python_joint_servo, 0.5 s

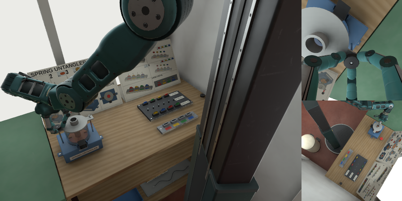R joints 24 37 52 -35 -111 -63, 473 -242 161, -1 0 -100, 84 54 0, 25, tips 0 -21 152, 18 10 152, -18 10 152. Torso joints 824. Base. Camera 107 386 759, -3 -80 -60, -100 4 0
arm.servo_j([0.423, 0.653, 0.913, -0.613, -1.929, -1.108])
arm.gripper.move(0.025)
arm.move_thumb(0.000, -0.021, 0.152)
arm.move_index(0.018, 0.010, 0.152)
arm.move_middle(-0.018, 0.010, 0.152)
torso.move(0.824)
base.move(0.000, 0.000, 0.000)

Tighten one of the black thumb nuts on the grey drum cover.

arm.servo_j([0.423, 0.652, 0.916, -0.614, -1.930, -1.110])
arm.gripper.move(0.041)
arm.move_thumb(0.000, -0.029, 0.152)
arm.move_index(0.025, 0.014, 0.152)
arm.move_middle(-0.025, 0.014, 0.153)
